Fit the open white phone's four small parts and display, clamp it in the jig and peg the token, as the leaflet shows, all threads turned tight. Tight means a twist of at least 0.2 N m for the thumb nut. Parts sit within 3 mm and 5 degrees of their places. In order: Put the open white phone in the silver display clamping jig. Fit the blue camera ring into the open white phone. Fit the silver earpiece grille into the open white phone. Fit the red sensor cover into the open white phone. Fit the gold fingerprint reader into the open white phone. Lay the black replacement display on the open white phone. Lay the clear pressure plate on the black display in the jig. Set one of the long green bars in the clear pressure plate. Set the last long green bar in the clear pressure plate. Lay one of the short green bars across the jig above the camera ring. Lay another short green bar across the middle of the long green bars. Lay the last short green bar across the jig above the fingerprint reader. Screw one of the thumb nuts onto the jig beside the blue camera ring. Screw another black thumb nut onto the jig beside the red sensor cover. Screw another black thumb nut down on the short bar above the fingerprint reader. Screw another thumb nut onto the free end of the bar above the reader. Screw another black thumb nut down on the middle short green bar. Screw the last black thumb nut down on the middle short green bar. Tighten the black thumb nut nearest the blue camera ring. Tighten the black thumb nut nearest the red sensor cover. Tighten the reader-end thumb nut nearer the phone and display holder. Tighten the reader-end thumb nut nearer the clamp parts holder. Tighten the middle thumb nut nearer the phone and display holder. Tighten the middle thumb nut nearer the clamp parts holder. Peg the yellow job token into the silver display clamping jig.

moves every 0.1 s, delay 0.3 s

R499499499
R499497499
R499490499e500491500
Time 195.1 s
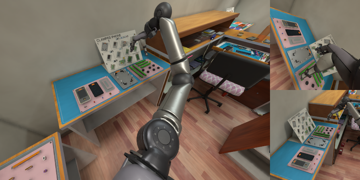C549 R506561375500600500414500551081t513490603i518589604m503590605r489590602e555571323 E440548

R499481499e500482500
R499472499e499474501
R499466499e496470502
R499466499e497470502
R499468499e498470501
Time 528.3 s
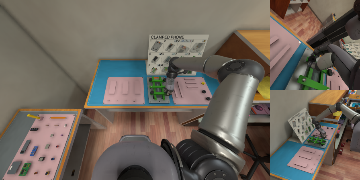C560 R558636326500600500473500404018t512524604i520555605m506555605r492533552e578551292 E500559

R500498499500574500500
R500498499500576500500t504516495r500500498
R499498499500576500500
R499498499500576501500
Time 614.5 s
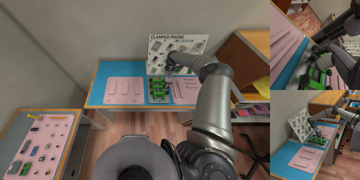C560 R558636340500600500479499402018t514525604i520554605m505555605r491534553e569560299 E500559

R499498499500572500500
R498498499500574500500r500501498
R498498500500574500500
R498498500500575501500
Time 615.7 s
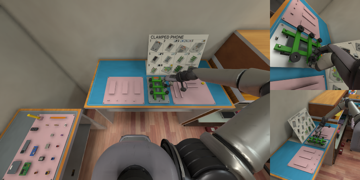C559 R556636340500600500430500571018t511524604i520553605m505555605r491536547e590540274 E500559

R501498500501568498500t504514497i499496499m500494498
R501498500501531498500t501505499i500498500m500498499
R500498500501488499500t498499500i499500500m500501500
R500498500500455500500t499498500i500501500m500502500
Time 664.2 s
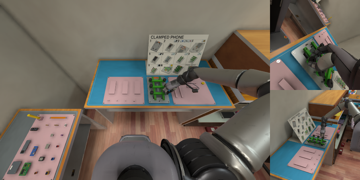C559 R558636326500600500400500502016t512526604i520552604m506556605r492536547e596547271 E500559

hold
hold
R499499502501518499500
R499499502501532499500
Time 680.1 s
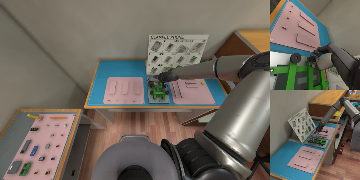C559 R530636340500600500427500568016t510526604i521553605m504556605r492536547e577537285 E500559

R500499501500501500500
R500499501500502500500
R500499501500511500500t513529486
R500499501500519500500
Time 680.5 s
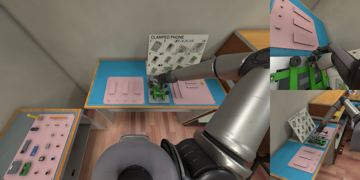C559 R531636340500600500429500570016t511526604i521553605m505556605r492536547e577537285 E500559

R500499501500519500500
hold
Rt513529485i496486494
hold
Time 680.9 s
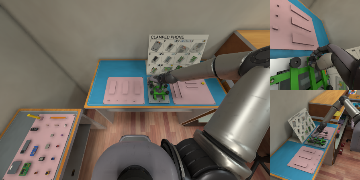C559 R531636340500600500438500578016t513526604i521553605m505556605r492536547e574534286 E500559

hold
R501499501500513499500
R503499499500524499500t492511495i499489496m500486494
R504498496500523500500t491502501i500488496m500487494
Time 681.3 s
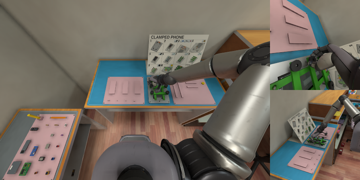C560 R530636340500600500443500582000t525540598i519551604m504554605r492536547e573534286 E500559

Rt491500503m500490496
R502500495500506500500i499488496m500489495
Rt490497503i499490497m499490496
R502500495t490480509i501501501m499500501r500499506
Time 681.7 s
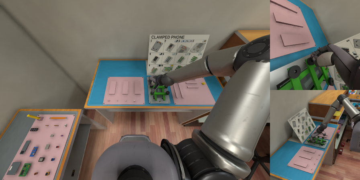C560 R531636340500600500461500592000t525550594i519549604m505550604r492536547e568531286 E500559

Rt490479509
Rm500500501
R503502496t490479508m500498500r500499504
Rt488477509
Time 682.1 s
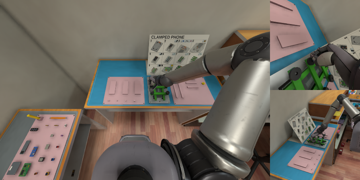C560 R531636340500600501464499593000t524546597i520551605m505551605r492535550e567530286 E500559

R501500499500500500500t486473509m500497499
Rt484471508m500497499
Rt482468506
Rt480468504m500499499
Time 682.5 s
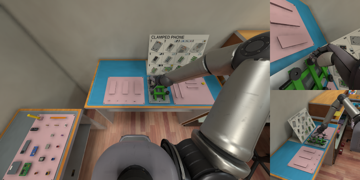C560 R530635341500600501465499594000t523543599i520551606m505552606r492534555e567530286 E500559

Rt478467503m500501500
Rt475463501i500502500m500504500
R507504495t474461500
Rt474461499
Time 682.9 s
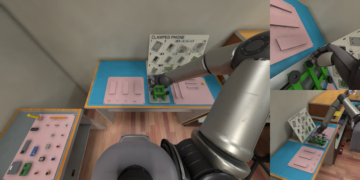C560 R530634342499600502465498594000t521538602i520551605m505549605r492534556e567530286 E500559

Rt474462498
R510503494t474457496i500507500m500507500
R507503494t481463494i500509500m500509500
R501497500t504498500
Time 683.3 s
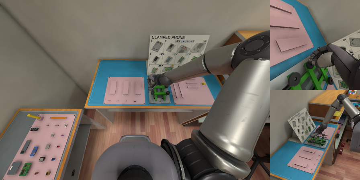C560 R529634342499600502465498594006t517534603i520553605m505553605r492534556e568529286 E500559

R497493500t515517504
R497493499500496499500t516521504
R499495498500491500500t510514501
R500497499500485500500t506506500
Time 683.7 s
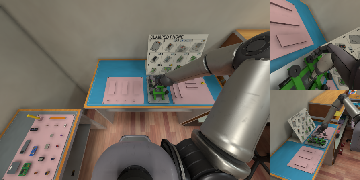C560 R530634341499600501465499594050t497499602i520561605m505561605r492534556e566529286 E500559

R500499499500481500500
R500499499500478500500t502501500
R500499499500477499500
R501499498500476499500
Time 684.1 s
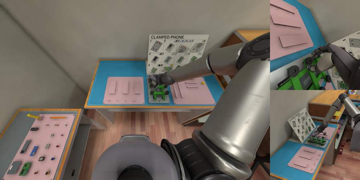C560 R530633341500600501453499588033t512516604i520562605m505562605r492534556e569530285 E500559

R501499498500476499500
R501500498500476500500
R500500498499476500500
R500500499499476500500
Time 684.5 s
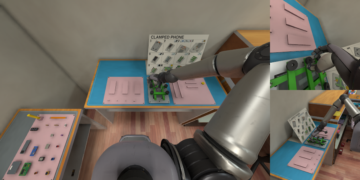C560 R531633340500600501431499573033t512517604i520562605m505562605r492534556e575533284 E500559

R501499499500476499500
R501499498500476499500
R501499498500477500500
R501500498500477500500
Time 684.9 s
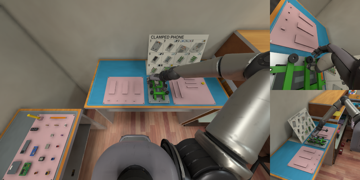C560 R531633340500600500416500554033t512517604i520562605m505562605r492534556e580539284 E500559

R500499499500477500500
R500499498500477500500
R500499498500478499500
R500499498500483500500
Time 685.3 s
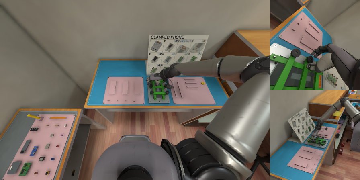C560 R532633339500600500405500530033t512517604i520562605m505562605r492534556e582543285 E500559

hold
R499502499
R499506499
R499510499
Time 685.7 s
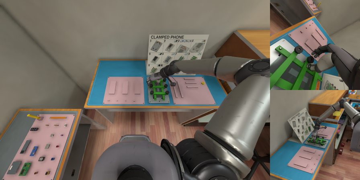C560 R532633339501600501400500508033t512517604i520562605m505562605r492534556e582546286 E500559

R499512500500500499500
R499511500t500508500i500491500
Rt500505500i500496500m500498500
R499503500500500500500t501511498i499495499m500493498r500500498
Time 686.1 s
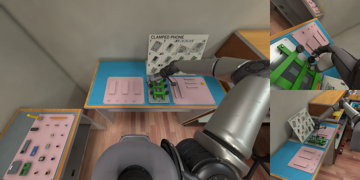C560 R532635339500600501400500506033t512517604i520562605m505562605r492534556e582548287 E500559

Rt502518494i498492497m500488496
Rt503525490i498488496m500485495r500500497
Rt502519491
R501499500500508500500t502521491i498487496m499483495r500500498
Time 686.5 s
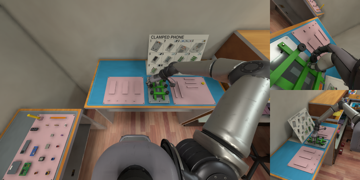C560 R532637339501600500400501506018t513528603i520556605m505561605r492534554e582549288 E500559

R501499500500522500500m499483494r500500498
R501499500500535500500t499519492i499486496r500500498
R502499501500543499500i499488496r500500498
R503500502500539500500
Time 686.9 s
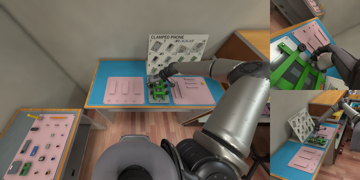C560 R532637339500600500400500509014t516531602i519555604m505560605r492534552e582548287 E500559

R503499503501526499500t501521491i498491497m499479493r500500498
R504500504501514500500
Rt504521490m498477491r500501498
hold
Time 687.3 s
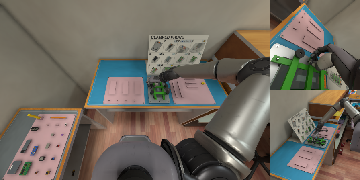C559 R532637339500600499412501548012t512531602i520550603m506562605r492534550e582542286 E500559

Rt505521490m496476490
Rt504516493i499494498m496481493
R505500505t501506498i500498499m499493498
R505500505500498499500t500499500i500501500m501500500
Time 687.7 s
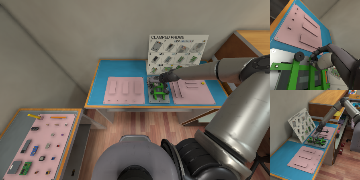C559 R532637338500600499416500554011t511532602i520549604m508561606r492535548e582541285 E500559

R504500504500479499500t499498500i499502500m501502500
R503500504501457499500t499497500i499502500m501502500e504523509
R503500504501440500500t499496500i499503500m500503500e499531516
R503500503500436500500t502494502i499498501m497497499r500499508
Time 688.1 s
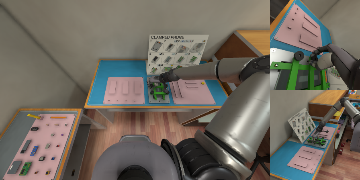C559 R532637339501600499413501549016t511530603i521552604m508564606r492535548e582542285 E500559

R501500502500452500500t502496502i499501501
Rt503509498i499494498m497491497r500500505
R500500499500489500500t502521493i498488496m499488496r500501499
Rt503527488i498484495m499486495r500500497
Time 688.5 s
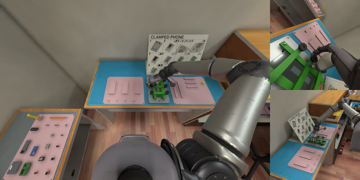C560 R532637339501600500401501488022t513525604i520557606m506563606r492534553e580550290 E500559

Rt502523489
R500499500500502500500t503523489i498485495m500485495r500500498
R499499500500514500500i498490496m500483494r500500498
R499499500500529500500t502516494i498494498m501486496r500500498
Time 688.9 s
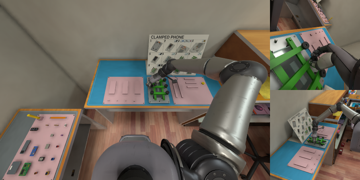C560 R532637339501600500402501478012t513532602i520551604m504561605r492534552e579552291 E500559

R499499500500540500500t502518493r500500498
R499499501500543500500t504521490i497493497m500484494r500500498
R500499502500533500500t507524488i498492497m499481493r500501498
R500499504
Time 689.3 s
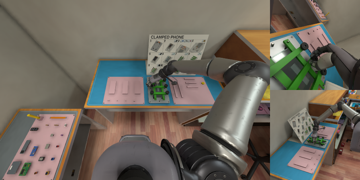C559 R532637339501600500400501501012t510531603i520550604m506562605r492534550e581549289 E500559

Rt502519491m498479492
Rt501518491m498478492r500501499
Ri499497499
Rt501519490m498478491
